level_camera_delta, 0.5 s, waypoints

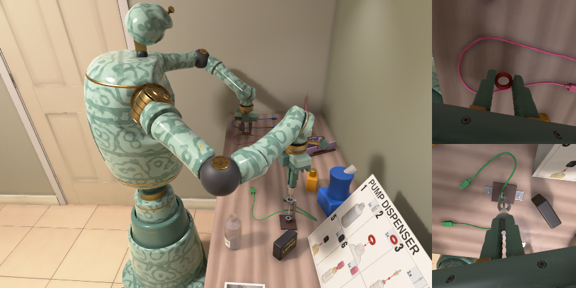R 204 576 703, 0 100 -1, 27 -1 -96, 7. L 116 710 1286, 0 100 0, 97 0 -26, 25. Base. Camera 755, -3 52 86, 100 6 0

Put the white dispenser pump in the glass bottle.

R490410540501500500497 L505430420500511500498 B500500500
